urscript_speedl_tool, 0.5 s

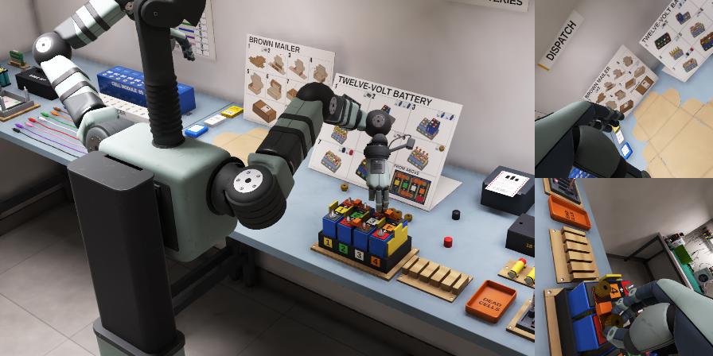R 229 961 1510, 0 100 0, -13 0 -99, 13, tips 13 26 104, 20 51 105, 5 52 105, -8 36 47. L -279 687 1844, 0 100 0, -63 0 -78, 81, tips 13 10 103, 18 -89 104, 3 -89 105, -11 -90 102. Base. Camera 1087, -3 50 87, 100 6 0

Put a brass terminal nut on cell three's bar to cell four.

speedl(in_tool([0.003, 0.002, 0.001, 0.00, 0.00, 2.12]), a=5) # right
rq_move(255) # right
set_thumb([0.000, 0.000, 0.000]) # right
set_index([0.000, 0.000, 0.000]) # right
set_middle([0.000, 0.000, 0.000]) # right
set_ring([0.000, 0.000, 0.000]) # right
speedl(in_tool([0.001, 0.000, 0.000, 0.00, 0.00, 0.00]), a=5) # left
rq_move(0) # left
set_thumb([0.000, 0.000, 0.000]) # left
set_index([0.000, 0.000, 0.000]) # left
set_middle([0.000, 0.000, 0.000]) # left
set_ring([0.000, 0.000, 0.000]) # left
set_base([0.000, 0.000, 0.000])
